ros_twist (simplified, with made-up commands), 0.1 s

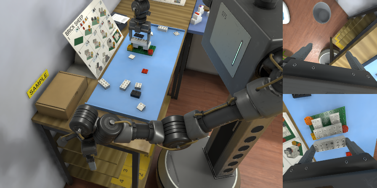R 338 -515 108, 0 1 -100, -88 48 0, 94. L 638 162 112, 0 0 -100, 0 -100 0, 110. Base. Camera 562 614 927, -14 -65 -75, -98 18 3

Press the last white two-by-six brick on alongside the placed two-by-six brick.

right_twist: {linear: {x: -0.085, y: -0.140, z: -0.008}, angular: {x: 0.00, y: 0.00, z: 0.00}}
right_gripper: {position: 0.084}
left_twist: {linear: {x: 0.000, y: 0.000, z: 0.000}, angular: {x: 0.00, y: 0.00, z: 0.00}}
left_gripper: {position: 0.110}
cmd_vel: {linear: {x: 0.000, y: 0.000}, angular: {z: 0.00}}
